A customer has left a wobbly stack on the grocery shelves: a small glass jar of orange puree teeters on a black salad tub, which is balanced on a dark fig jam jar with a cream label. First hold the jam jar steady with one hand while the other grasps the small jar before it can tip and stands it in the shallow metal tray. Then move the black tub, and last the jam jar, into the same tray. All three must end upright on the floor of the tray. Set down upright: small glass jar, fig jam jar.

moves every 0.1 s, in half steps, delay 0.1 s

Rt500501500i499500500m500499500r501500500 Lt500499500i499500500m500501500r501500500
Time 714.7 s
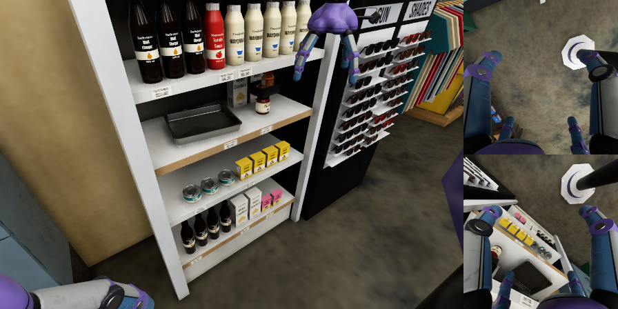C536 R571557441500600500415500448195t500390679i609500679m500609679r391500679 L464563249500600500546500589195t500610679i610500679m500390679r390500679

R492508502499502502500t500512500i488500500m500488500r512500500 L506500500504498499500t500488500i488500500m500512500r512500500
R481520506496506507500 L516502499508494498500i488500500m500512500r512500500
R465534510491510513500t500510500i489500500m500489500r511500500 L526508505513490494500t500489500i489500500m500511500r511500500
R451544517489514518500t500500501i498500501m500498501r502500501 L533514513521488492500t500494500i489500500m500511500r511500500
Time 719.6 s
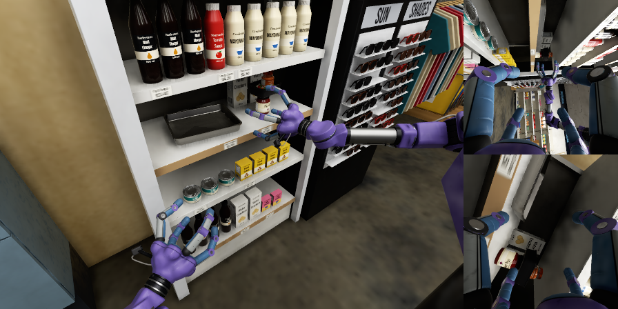C536 R530607471429497570527407524170t500405679i595500679m500595679r405500679 L470642363538485591431430517119t500570679i569500679m500431679r431500679

R515488510492534517500
R512488511491534517500
R508490514491534517500
R506490515491534517500
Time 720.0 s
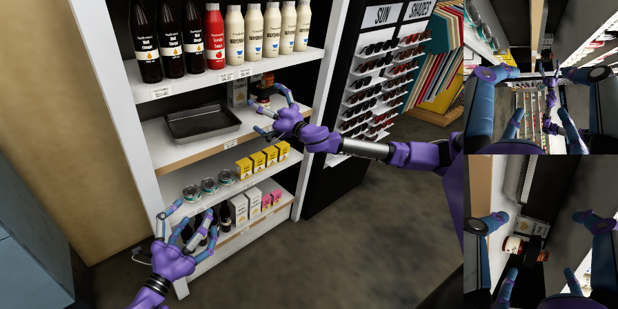C536 R533605474449495586544412521170t500405679i595500679m500595679r405500679 L470643363538486592431430517119t500570679i569500679m500431679r431500679

R503492516489534518500
R499496517488536516500
R493498519488536516500
R489500518488534514500
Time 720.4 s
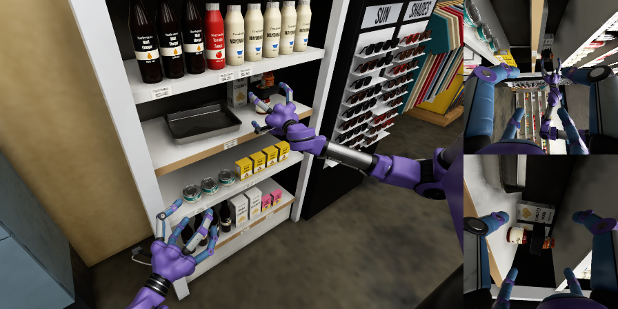C536 R535604478472497596558420515170t500405679i595500679m500595679r405500679 L470643363537486592431430517119t500570679i569500679m500431679r431500679

R487502519488534514500
R484504517487536512500
R482502518488534510500
R482500516492532507500
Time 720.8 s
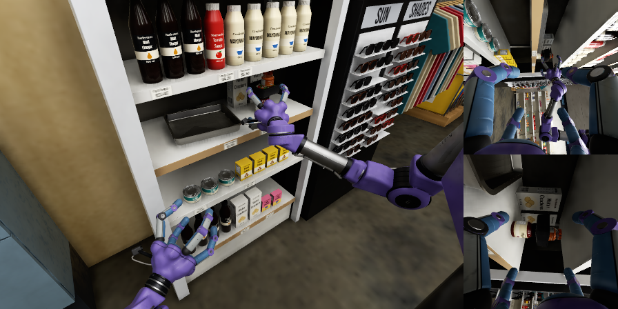C536 R533605482496505600568427506170t500405679i595500679m500595679r405500679 L470643363537486592431430517119t500570679i569500679m500431679r431500679

R486500515495526506500
R488498510497520503500
R495498506496512501500
hold
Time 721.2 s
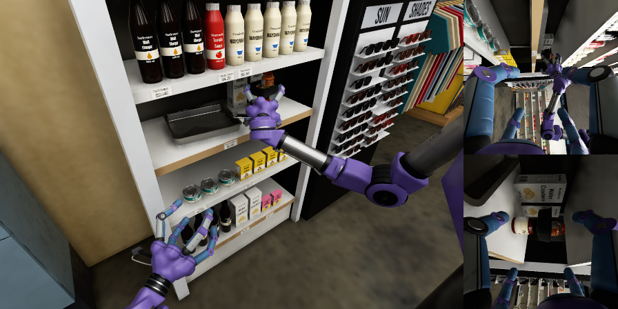C536 R531604485513508599571429497170t500405679i595500679m500595679r405500679 L470643363537486592431430518119t500570679i569500679m500431679r431500679

hold
R503500518499502504500t500507500i497500500m500497500r503500500
R505500536498502507500t500508500i489500500m500489500r511500500
R506498557495504510500
